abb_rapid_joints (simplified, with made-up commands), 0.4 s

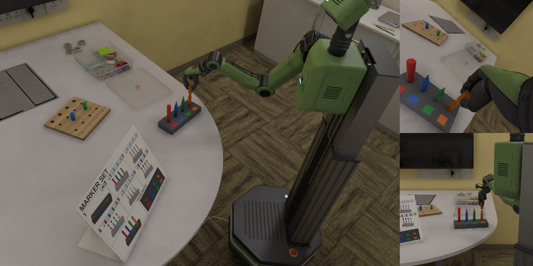R joints 19 17 101 -86 28, 565 -300 158, 1 0 -100, 88 -48 1, 11, tips 15 32 124, 24 57 126, 7 59 125, -10 43 56. Torso joints 742. Base. Camera 509 1125 1247, -1 -71 -70, -99 -7 8
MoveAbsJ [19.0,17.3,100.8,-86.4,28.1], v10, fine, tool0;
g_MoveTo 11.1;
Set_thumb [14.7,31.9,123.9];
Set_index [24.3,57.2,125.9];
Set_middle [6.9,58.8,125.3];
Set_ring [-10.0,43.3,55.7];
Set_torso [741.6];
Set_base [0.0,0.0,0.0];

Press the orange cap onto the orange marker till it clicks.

MoveAbsJ [17.6,17.0,98.8,-82.8,27.9], v50, fine, tool0;
g_MoveTo 0.0;
Set_thumb [16.7,50.5,117.3];
Set_index [21.7,46.1,121.8];
Set_middle [6.3,50.4,121.8];
Set_ring [-9.9,42.4,56.2];
